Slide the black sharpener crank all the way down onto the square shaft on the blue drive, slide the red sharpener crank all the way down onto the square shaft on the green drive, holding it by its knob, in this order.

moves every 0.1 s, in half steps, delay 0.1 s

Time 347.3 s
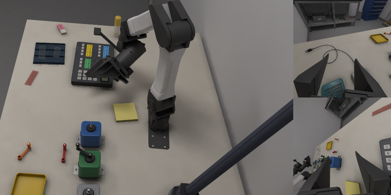C546 R479704461435542437471564572075 L484707285417549525537515592075

hold
R501500492512486504500
R501500480529462510500
R503500464544444517500
R503500454549434522500
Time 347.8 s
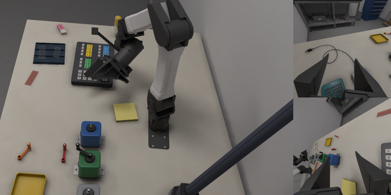C546 R479704458445548432453550573075 L484707285417549525537515592075

R504500448549432524500
R502498446547432525500
R502496444544430527500
R502496446542430529500
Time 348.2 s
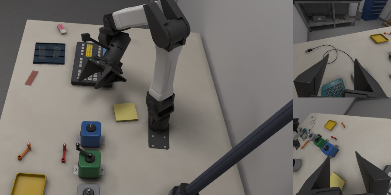C546 R479703448467562429418519554075 L484707285417549525537515592075

R502496446542428531500
R502496446540428532500
R500496447537428534500
R500496447535428534500
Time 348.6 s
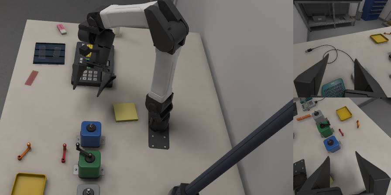C546 R480703437485575435401491512075 L484707285417549525537515592075

R498496447535428534500
R498496449533426535500
R498496449531426535500
R498496449531426537500
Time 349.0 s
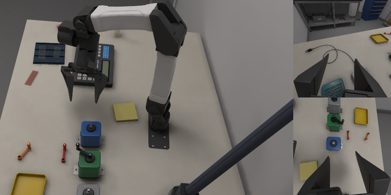C546 R480702428495585448412472462075 L484707285417549525537515592075

R496496447529426537500
R496494447529424537500
R496494447527424534500
R496494447527424536500
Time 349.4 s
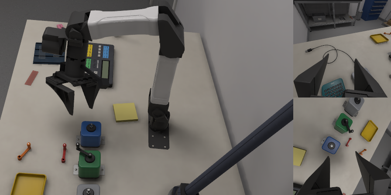C546 R479701416496593464454466418075 L484707285417549525537515592075

R494496446525424536500
R492498446525424536478
R492498444525424536500
R492500444523424536470
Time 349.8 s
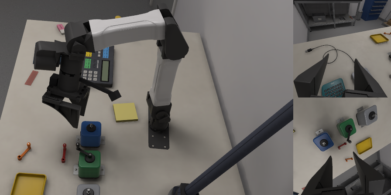C546 R478700407491596474500474403053 L484707285417549525537515592075

R494500448523424538500
R493500454523424538500
R494500463519434533500
R496502473516448527500
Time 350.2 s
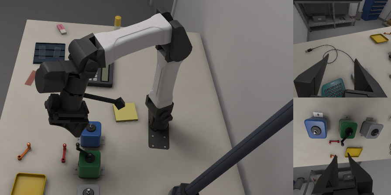C546 R477701399479596480549493413032 L484707285417549525537515592075

R498502486509466518500
R499502492504480511500
hold
hold
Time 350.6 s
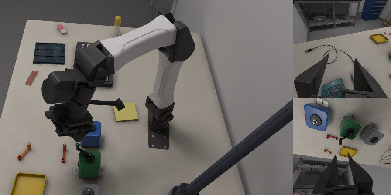C546 R478701397475595481563501422032 L484707285417549525537515592075

hold
R501514504502498502500
R507530509500496500500
R507544509500494498500
R506548503498494498500
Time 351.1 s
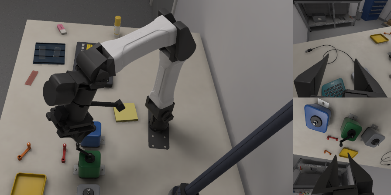C546 R479706398476595481564501423032 L484707285417549525537515592075

R502546500498494498500
R502540500498494498500
R500530500
R500522500
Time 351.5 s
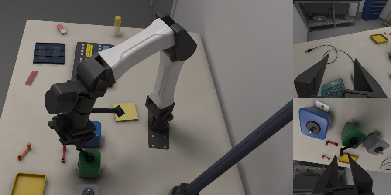C546 R479713398478595479566499425032 L484707285417549525537515592075

R498514498
hold
hold
R500502500500498500468
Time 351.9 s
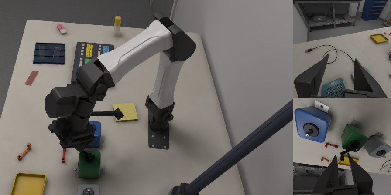C546 R479715398478595479566499425032 L484707285417549525537515592075

hold
hold
R498500498
hold
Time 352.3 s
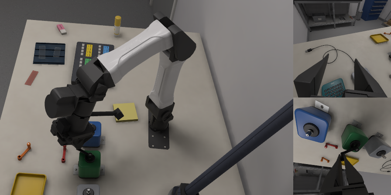C546 R479715398478595480567499425009 L484707285417549525537515592075

hold
R500498500
R500496500500498502500
R500490498
R500486500
R500488500
R500492500
hold
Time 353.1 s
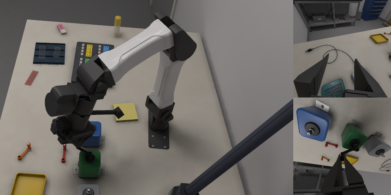C546 R479713398478595479567500426009 L484707285417549525537515592075

hold
R500486500
R500474502
R501470508500502500500
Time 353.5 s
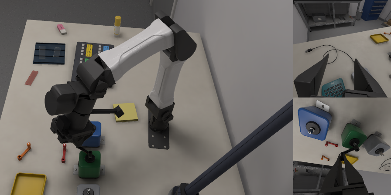C546 R479711398477595479567500426009 L484707285417549525537515592075

R503474521500506500500
R506480543502518500500
R505484563504530501500
R507490576504538501500
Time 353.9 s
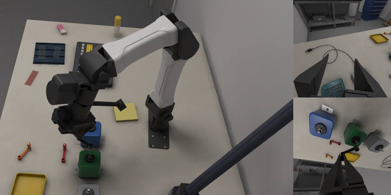C546 R479707405475595482559501419009 L484707285417549525537515592075

R508496578504540501500
R510502578504540501500
R510506578504540503500
R511508573502540502500
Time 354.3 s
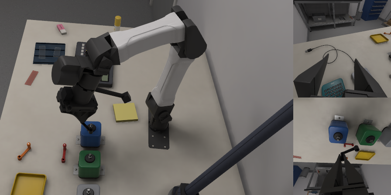C546 R481707421470595493534503406009 L484707285417549525537515592075

R509510562502538502500
R505510545502532500500
R503510531502524500500
R502508516502516502500
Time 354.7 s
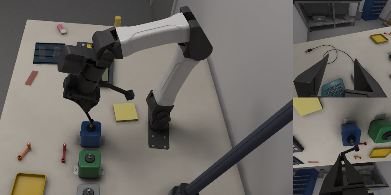C546 R482709429469595499517504401009 L484707285417549525537515592075

R499504508
hold
hold
R500506502500504500500
R502512502500506498500
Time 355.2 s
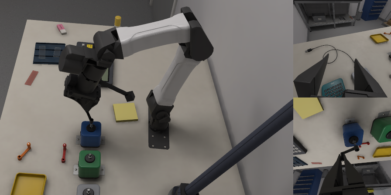C546 R482710429469595500514505401009 L484707285417549525537515592075

R502512502
hold
hold
hold
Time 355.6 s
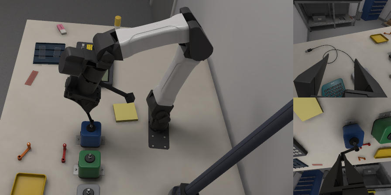C546 R483711430470595501512505401009 L484707285417549525537515592075

R498502502
R496504501
R496506501
R496506501
R498508502
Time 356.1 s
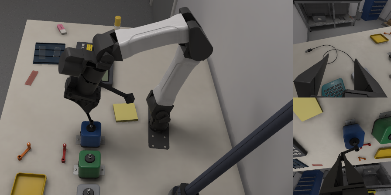C546 R483712430470595501512505401009 L484707285417549525537515592075

R498508502
R498510502
R498512502
R498514502
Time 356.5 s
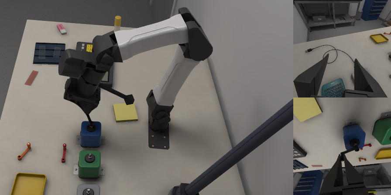C546 R483714430470595501512505401009 L484707285417549525537515592075

R498514502
hold
hold
hold
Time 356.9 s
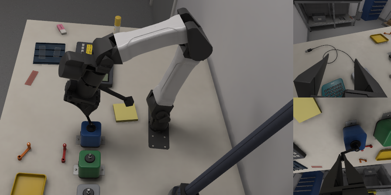C546 R483715430470595501511504401009 L484707285417549525537515592075

R498502500500500502523
hold
hold
hold
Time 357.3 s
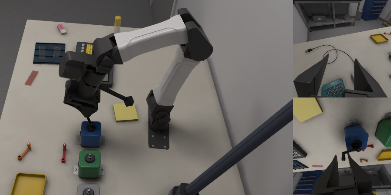C546 R482715430469595502512506401032 L484707285417549525537515592075

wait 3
R499478496
R495458491
R484456475
R472472457496502499500
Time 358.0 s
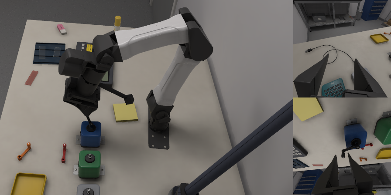C546 R482710430469595501512505401032 L484707285417549525537515592075

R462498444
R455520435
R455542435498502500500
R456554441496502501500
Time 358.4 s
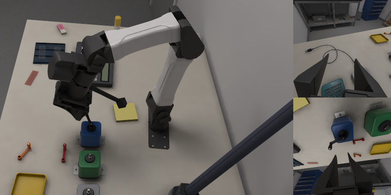C546 R475711419470595500511503401032 L484707285417549525537515592075

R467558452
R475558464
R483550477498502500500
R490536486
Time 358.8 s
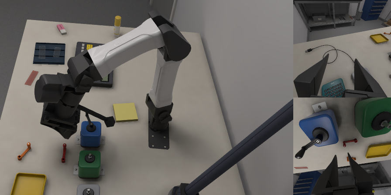C546 R469722410469595498510501401032 L484707285417549525537515592075

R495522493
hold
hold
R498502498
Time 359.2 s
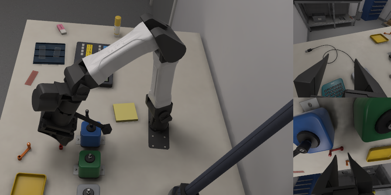C546 R468725410470595498510501401032 L484707285417549525537515592075

hold
hold
R493498509498514498500
R488496525499528496500
R484492538499536496500
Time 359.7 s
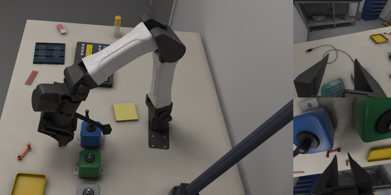C546 R468725411470596499505501400032 L484707285417549525537515592075

R480492550499538494500
R480494550499540492500
R483500546501540492500
R489506535501534494500
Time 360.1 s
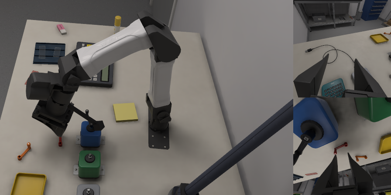C546 R464724419475597505481500402032 L484707285417549525537515592075

R492508523501524496500
R496506512500514498500
R499504506500508498500
hold
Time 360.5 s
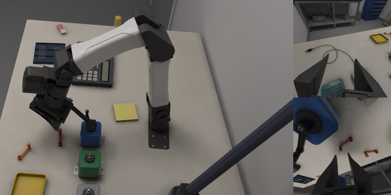C546 R462725423478597508467501406032 L484707285417549525537515592075

hold
hold
R501524504
R503544507498502500500
R501546506
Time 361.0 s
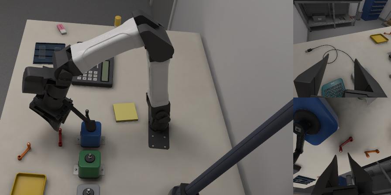C546 R463727423478597509466501406032 L484707285417549525537515592075

R500534502
R498520500
R500510500
hold
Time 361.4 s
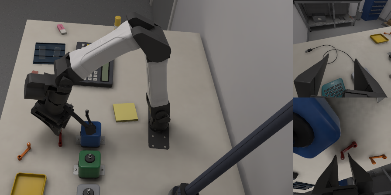C546 R463733424478597508466500406032 L484707285417549525537515592075

R500502500500500500468
hold
hold
hold
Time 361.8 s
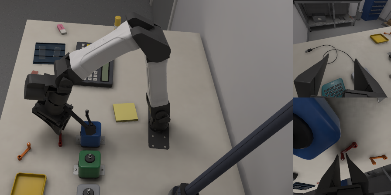C546 R463733424478597508466500406009 L484707285417549525537515592075

hold
hold
R500490500500498500500
R502478498500496500500
R505458491500484500500
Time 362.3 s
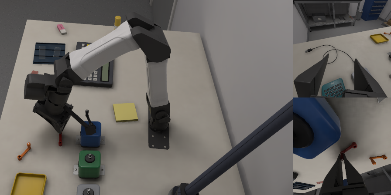C546 R463730423478597508467500405009 L484707285417549525537515592075

R509446483500470500500
R514440474500462502500
R521442467500460502500
R526444461500458500500
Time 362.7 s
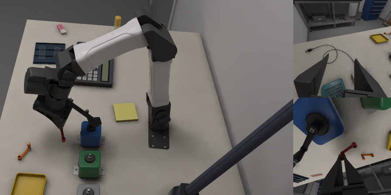C546 R465721419476597503487500401009 L484707285417549525537515592075

R529450458500458500500
R532456452500460500500
R534460451500460502500
R536466449500460502500
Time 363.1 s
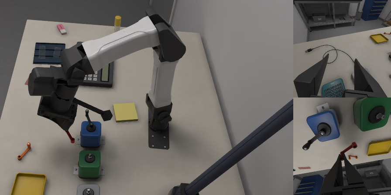C546 R471713411475597497513500401009 L484707285417549525537515592075

R538472447500458502500
R538480449500458500500
R533488456502460500500
R525496465502466500500
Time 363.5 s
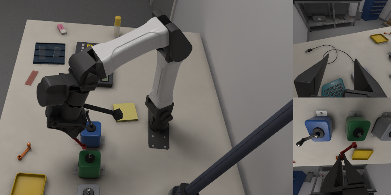C546 R477709402476597491539501408009 L484707285417549525537515592075

R518500476500476502500
R510500487500486500500
R505502493500492500500
hold
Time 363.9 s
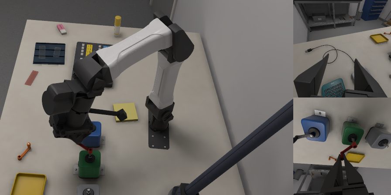C546 R479709399477597489549501413009 L484707285417549525537515592075

R500500498
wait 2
R499506496
R499510494498498498500
hold
